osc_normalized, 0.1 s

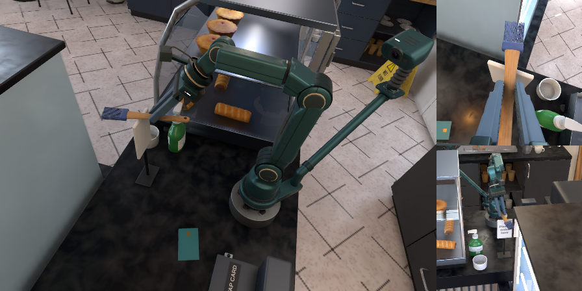R 222 209 1175, 31 53 -79, 87 -49 0, 16. Camera -254 378 1620, 53 -42 -74, -51 -85 12

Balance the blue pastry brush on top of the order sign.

[0.000, 0.000, 0.000, 0.000, 0.000, 0.000, 0.25]
